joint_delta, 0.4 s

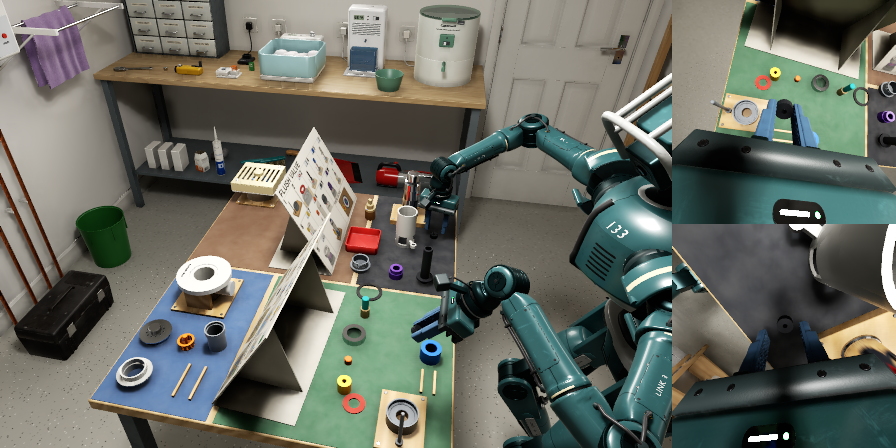R joints 91 65 -106 98 -91 75 -40, 450 -356 38, -1 0 -100, 96 -28 -1, 43. L joints 69 64 -58 128 -123 83 56, 486 244 208, 66 -4 -75, -6 -100 1, 21. Torso joints 373. Base. Camera 524 941 957, 15 -80 -58, -98 -19 0

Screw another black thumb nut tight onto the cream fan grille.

R475487495482490474499500 L500500500500500500500479 B500500500
